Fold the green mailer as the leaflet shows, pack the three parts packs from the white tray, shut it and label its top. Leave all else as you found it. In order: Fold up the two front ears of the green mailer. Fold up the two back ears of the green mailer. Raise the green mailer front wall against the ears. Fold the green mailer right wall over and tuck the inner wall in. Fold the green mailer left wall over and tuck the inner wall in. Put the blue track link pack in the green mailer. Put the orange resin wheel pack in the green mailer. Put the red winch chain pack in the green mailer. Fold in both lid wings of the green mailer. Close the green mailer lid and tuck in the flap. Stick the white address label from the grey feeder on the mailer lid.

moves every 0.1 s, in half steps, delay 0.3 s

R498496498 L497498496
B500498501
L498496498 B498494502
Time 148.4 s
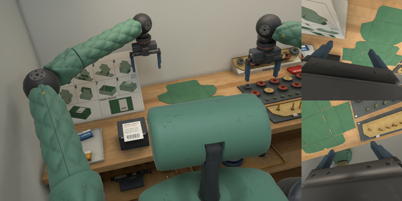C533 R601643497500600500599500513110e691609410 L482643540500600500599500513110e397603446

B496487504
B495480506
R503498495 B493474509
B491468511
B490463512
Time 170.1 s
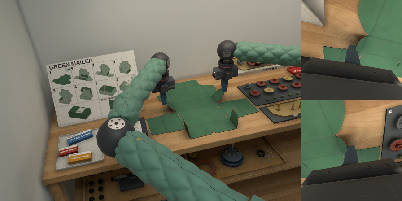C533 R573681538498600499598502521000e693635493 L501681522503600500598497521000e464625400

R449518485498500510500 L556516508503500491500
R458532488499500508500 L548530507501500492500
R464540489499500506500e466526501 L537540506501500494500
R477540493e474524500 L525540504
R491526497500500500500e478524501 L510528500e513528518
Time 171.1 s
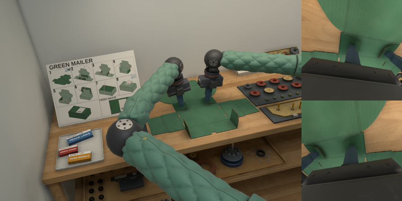C533 R554689534488599497597512521000e680641493 L520689527513599502597487521000e469631406

R557456503502474488512 L445456486500524512514
R532468485503470491500 L468468491501528508500e505492503
R504484463503466495506 L493484493502532502511e505502505
R489494451502464498500 L509494495504532499500e505512509
R484496450502464498507e484502500 L514498496504532497510e506516511
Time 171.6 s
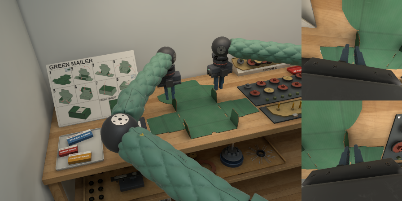C533 R568675536499600500593501538016e688633493 L506675524502600501600498505018e466623402

R486496448502464500500e486502500 L516498498504534497500e506518511
R486494448502464500507 L516496498506534497511e506516511
R486496448502464500500 L517498495506534497500
R484496448502464500506 L517498495504534497510
R486496448500464498500 L517500495504534497500
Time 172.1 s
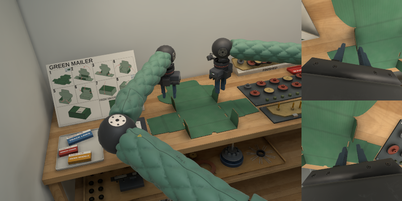C533 R567673525501600502575498566029e689630492 L507673523503600503597498475039e465623400

R486496449500462498507 L518498497504534497511
R486494449502464500500 L518498497504534497500
R486494448502464500507e482502501 L518496497506534497510e508514513
R486494448502464500500 L517496495506534497500e505514509
R486496449502464500507 L517496493504534497511e508516513
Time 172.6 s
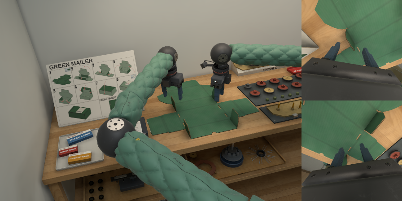C533 R562673511501600503548497587048e687631493 L511674522507600505584497446071e464625399

R484496450500464500500 L517500495504534497500e508520513
R484498450500464498506 L518500497504534497511e511520517
R486496448502462498500 L518498497504534497500e508520511
R486496449502464500507 L517498495506534497507e508520515
R486498449502466500500 L516506496505534495500e506526511
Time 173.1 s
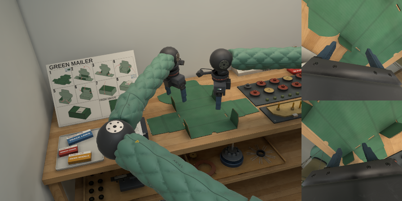C533 R558672496500600505513495599069e683629493 L516674521512599507560498420101e463628399

R489510453502468500500 L514522496505532493500e506530513
R494542462500478500500 L512552500504530489500
R500566474 L510570502504528485500
R504550485500498500500 L506552501502518490500
R503514495 L502514500
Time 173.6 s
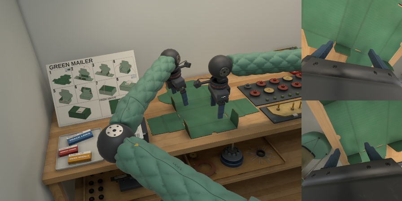C533 R554674483499600507481493598075e679631493 L519678521519598506532500405110e463634399

R504496497
hold
hold
hold
R502498500
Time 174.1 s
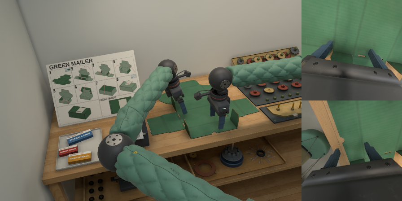C533 R554683481499600507479493598075e679635493 L520687521526597505521500402110e462639399

R504496499
hold
hold
hold
hold
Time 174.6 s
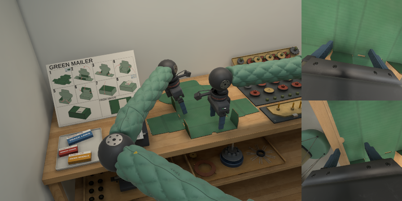C533 R554683481499600507479493598075e679635493 L520687521526597505521500402110e462639399

L506506497
L509514495
L507520495
L504520497
L504524497e507518509
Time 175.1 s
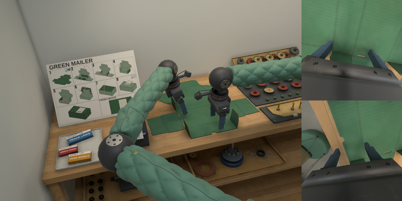C533 R554683481499600507479493598075e679635493 L520688521525597505521500402110e462639399

L504528497e507518509
R502498500e498506500 L504532497e508520511
R500500498e496514501 L503532495
R494498487500502500500e486512500 L500532488500502500500
R486496472500506500500e476504500 L496530476500506500500
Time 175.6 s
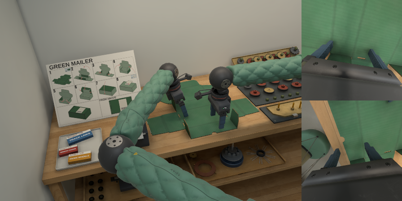C533 R554682481499600507479493598075e679634493 L521691521526596506521500402109e462641399

R484498460500508500500e476500500 L493532467500508500500
R484496462500506500500e476504500 L491532465500510502500
R488496475500504500500 L494532477
L499532492
hold
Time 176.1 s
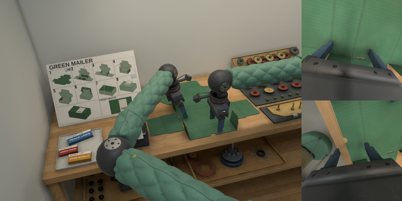C533 R552683475499600507483493598075e676635493 L520691518527596505518500402108e460641397

hold
hold
hold
hold
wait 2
R500496498
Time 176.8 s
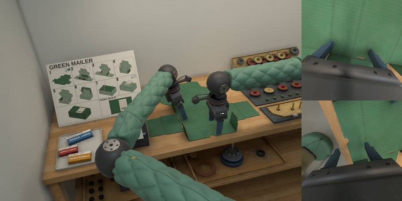C533 R550682473499600507484493599075e674635493 L520691516526596505517500401109e459642396

hold
R502496498
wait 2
R506520511500498500500
R512542523500494500500
R509544521
R504532512
R499516508
R497508509
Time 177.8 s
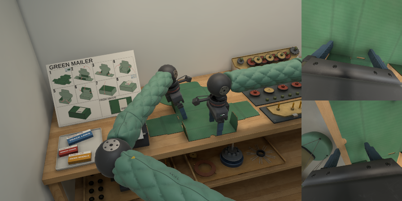C533 R551687475499600507482493598075e676637493 L520691516526596505517500401109e459642396

R498502512
R496502517
R498502514
R498500510
R498492510
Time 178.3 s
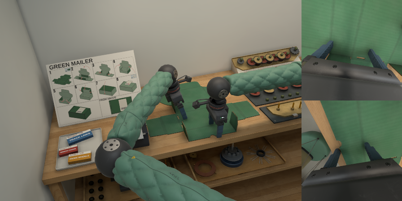C533 R552691478499600506482493598076e676640493 L520691516526596505517500401109e459642396

R498484510
R498470510504502501507e496480499
R496462515
R495454521
R495456523
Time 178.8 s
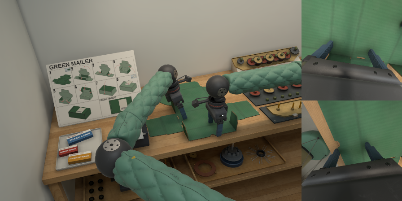C533 R551690479500600505481495598079e676640493 L520691516526596505517500401109e459642396

R499480504
R503514479
R506542471
R505550479
R502536498
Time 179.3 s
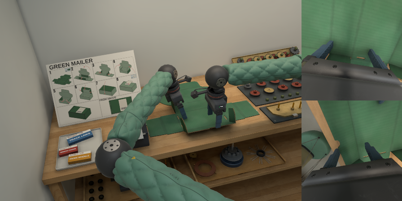C533 R551682482499600506482494598076e676635493 L520691516526596505517500402109e459642396

R498510514
R497484519
R496470517e494484499
R496458525498500500500
R493452535498500500500
